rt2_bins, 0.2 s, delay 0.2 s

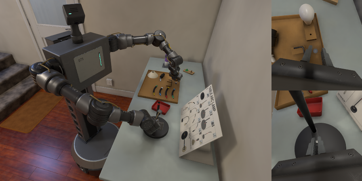R 572 104 41, -19 68 -71, 96 27 1, 8. L 472 669 47, 2 54 -84, 100 -5 0, 31. Base. Camera 858 -532 863, -46 64 -62, 81 59 0

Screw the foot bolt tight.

0 129 127 129 128 128 58 240 129 128 128 128 128 128 182 128 128 128
